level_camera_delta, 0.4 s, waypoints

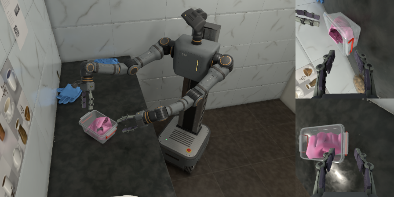R -354 923 1006, -4 86 -50, -77 30 57, 54. L -132 936 863, -89 44 5, 41 86 -31, 54. Camera 1050, 0 65 76, 100 -1 0

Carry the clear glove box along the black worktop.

R501425521500500500500 L539442499500501500500
